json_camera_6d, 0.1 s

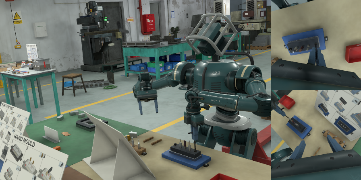R 75 118 1633, 11 90 -42, -99 11 -3, 74. L 284 226 1427, 9 97 23, 32 19 -93, 5. Base. Camera 703, -9 -97 -23
{"right": {"position": [0.075, 0.118, 1.633], "rotation": [-0.015, -0.418, -0.908, -0.994, 0.106, -0.033], "gripper": 0.074}, "left": {"position": [0.284, 0.226, 1.427], "rotation": [0.943, -0.156, 0.293, 0.319, 0.188, -0.929], "gripper": 0.005}, "base": [0.000, 0.000, 0.000]}

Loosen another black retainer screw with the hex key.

{"right": {"position": [0.075, 0.118, 1.633], "rotation": [-0.015, -0.418, -0.908, -0.994, 0.106, -0.032], "gripper": 0.074}, "left": {"position": [0.285, 0.229, 1.428], "rotation": [0.956, -0.148, 0.254, 0.280, 0.194, -0.940], "gripper": 0.000}, "base": [0.000, 0.000, 0.000]}
